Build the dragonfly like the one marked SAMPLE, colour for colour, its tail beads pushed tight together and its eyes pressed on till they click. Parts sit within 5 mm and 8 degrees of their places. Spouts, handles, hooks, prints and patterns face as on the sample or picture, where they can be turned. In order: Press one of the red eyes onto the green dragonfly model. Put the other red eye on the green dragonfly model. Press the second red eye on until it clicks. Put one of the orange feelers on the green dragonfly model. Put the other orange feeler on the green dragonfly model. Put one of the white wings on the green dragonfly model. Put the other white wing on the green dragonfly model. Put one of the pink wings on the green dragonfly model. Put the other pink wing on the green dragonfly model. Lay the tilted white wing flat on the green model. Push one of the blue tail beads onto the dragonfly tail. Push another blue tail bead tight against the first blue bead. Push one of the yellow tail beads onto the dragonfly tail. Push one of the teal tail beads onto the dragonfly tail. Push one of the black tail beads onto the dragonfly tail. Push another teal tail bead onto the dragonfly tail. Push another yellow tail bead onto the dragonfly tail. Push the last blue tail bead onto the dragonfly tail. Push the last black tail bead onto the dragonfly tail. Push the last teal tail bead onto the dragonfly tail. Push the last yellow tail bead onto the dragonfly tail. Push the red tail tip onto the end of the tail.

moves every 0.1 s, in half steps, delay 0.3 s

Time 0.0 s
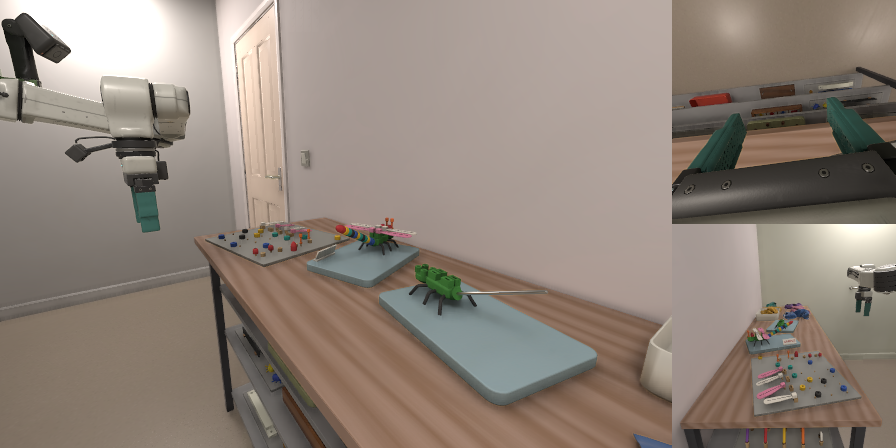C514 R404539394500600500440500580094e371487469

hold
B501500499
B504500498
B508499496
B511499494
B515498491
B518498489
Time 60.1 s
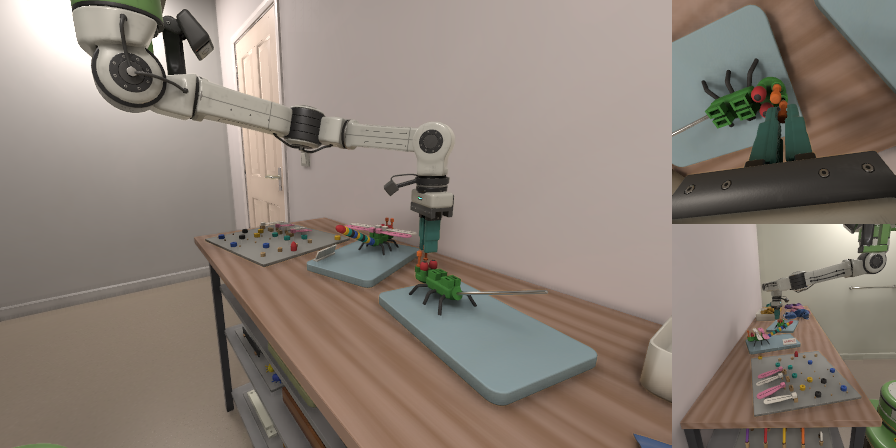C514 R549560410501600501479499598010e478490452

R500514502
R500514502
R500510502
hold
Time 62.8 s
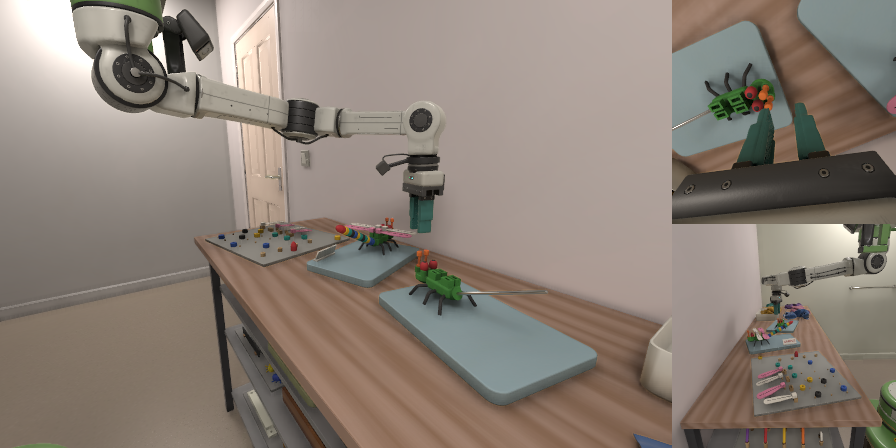C514 R542547419501600501476500597026e470484465

R433510586500486500500e424506561
R433510584500486500500
R435510584500486500500
R435510586500486500500
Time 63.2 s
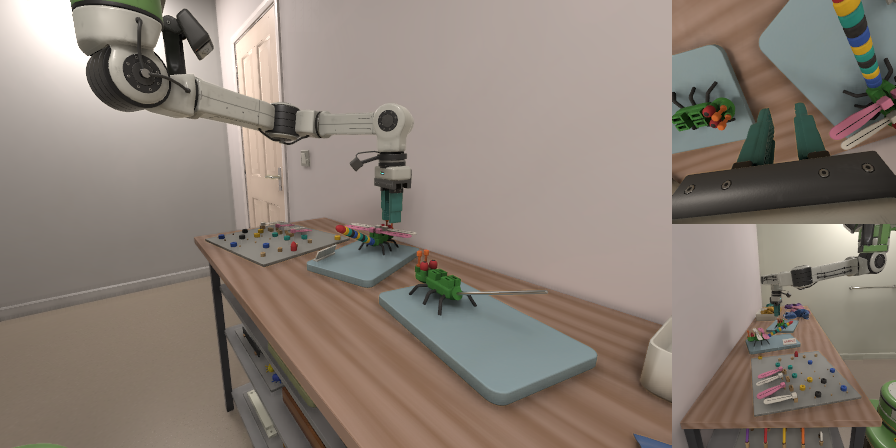C514 R526548440502600501464500593026e454484481

R435510586500488502500e417500540
R433510584500488502500e416494536
R433510584502486500500
R433508586502486500500
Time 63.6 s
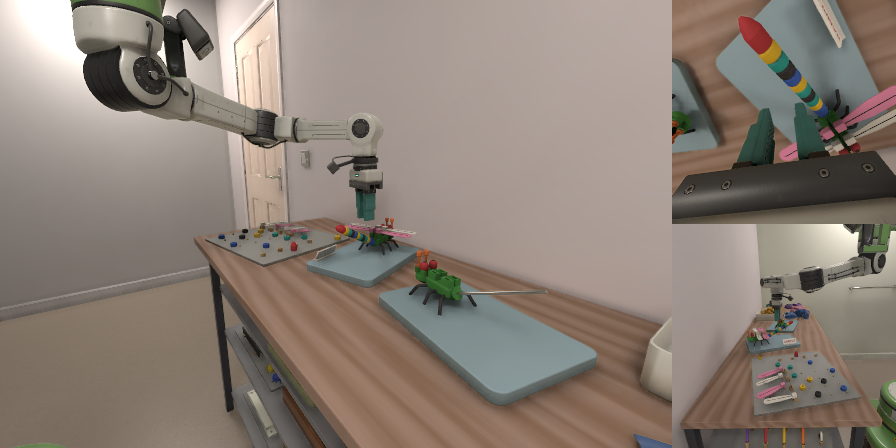C514 R512550458502600501455500589026e436486491

R435508584500486500500
R435510584500488500500e419500515
R433510586500488500500e423498511
R433510586500486500500e424500507
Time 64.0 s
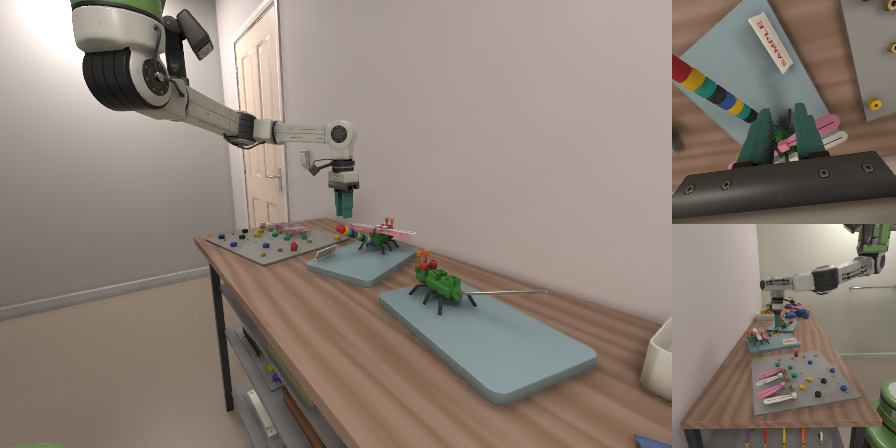C514 R500552475502600502447500585026e417487496

R435510584502486500500e430498504
R435510584502486500500e436498501
R435508586500486500500
R433508586500488500500
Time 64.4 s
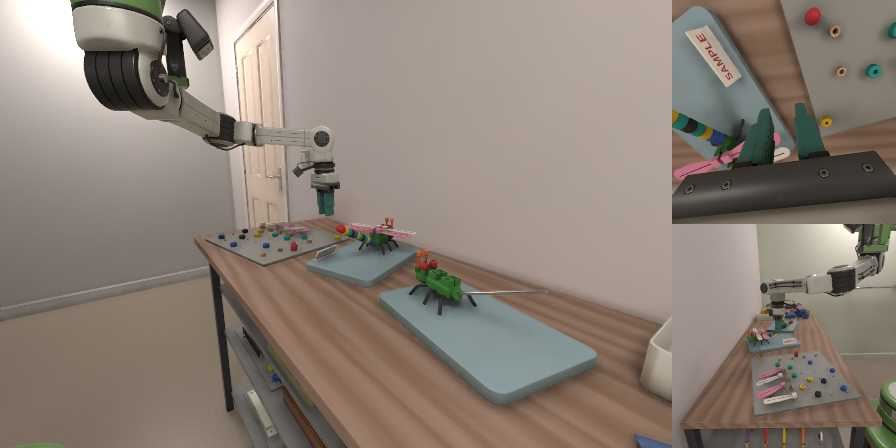C514 R486555493502600502439500579026e401487498

R433510584502488500500
R435510584502486500500e451500493
R435510584500486500500e459496494
R435510584500486500500e465500493
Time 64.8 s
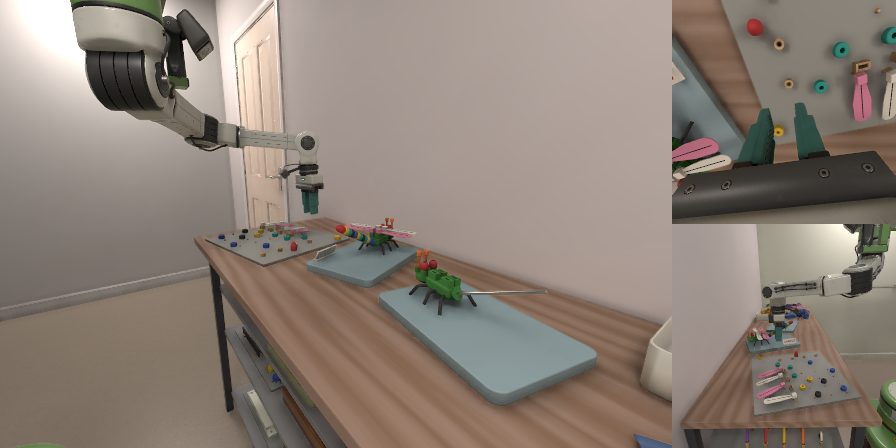C514 R472557512502600502432500573026e388488497

R435512584502486500500e473504494
R438518579502488500500e479510493
R447526568502488500500e489512495
R466532545502490500500e497514496
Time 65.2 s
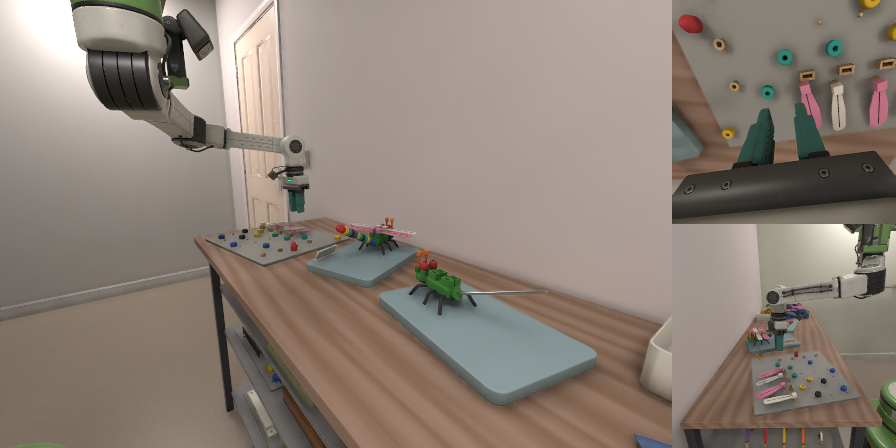C514 R458559530503600503424500565026e381488496

R483532523502492500500
R493520507
hold
R500498500
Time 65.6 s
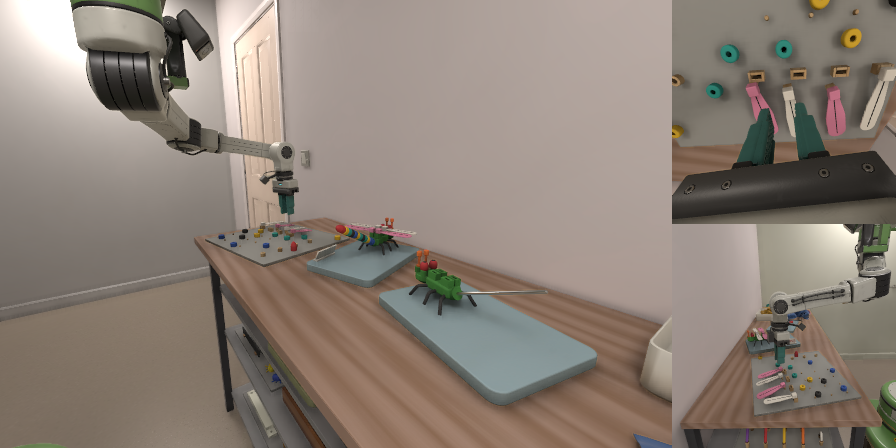C514 R448565543503600504419500559026e379491495

hold
R502502500
R502514500
R502530498
R502538498
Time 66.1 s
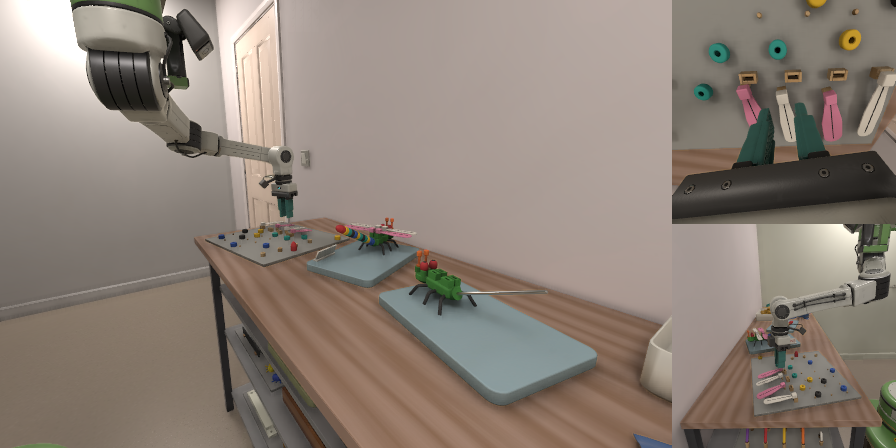C514 R448567543503600504419500558026e380492495

R502540498
R500534500
R500526500
R500514500
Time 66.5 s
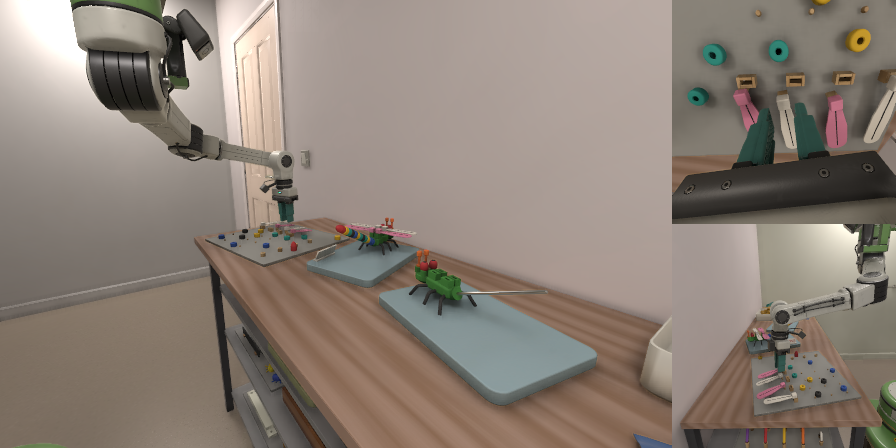C514 R448573543503600504419500558026e381496494

R500506500
R500502500
hold
R500500500500500500496
